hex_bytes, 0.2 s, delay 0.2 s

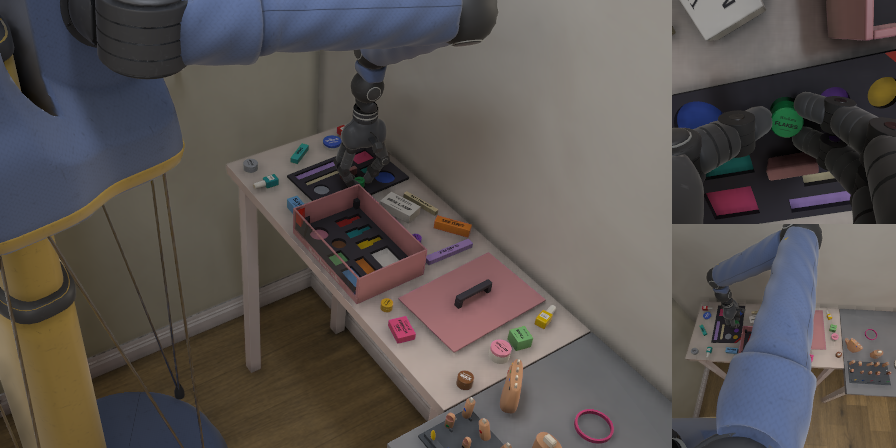R 117 1285 1664, 0 100 0, -94 0 -35, 16, tips 0 -20 176, 15 17 178, -15 18 178. Camera 1325, 3 65 76, 100 -4 0

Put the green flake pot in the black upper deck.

7FF808828800800800FEE800800800800800800800800800
